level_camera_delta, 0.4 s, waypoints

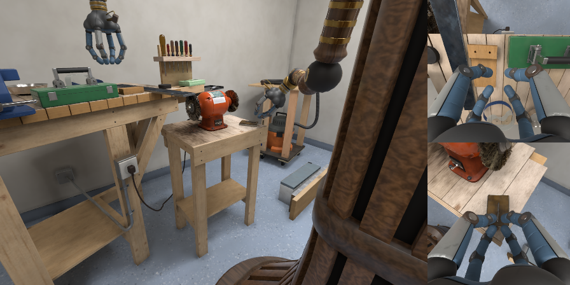R 266 300 1156, -61 77 22, 75 46 48, 20, tips 0 -20 179, 20 0 179, 0 20 179, -20 0 179. L -453 -2 928, 0 100 0, 13 0 -99, 44, tips 0 31 179, 32 0 179, 0 -32 179, -31 0 179. Base. Camera 1123, 0 39 92, 100 1 0

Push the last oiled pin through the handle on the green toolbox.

R490507503500501500502t500499500i500500500m500501500r500500500 L500500500500500500499t500500500i500500500m500500500r500500500 B500500500
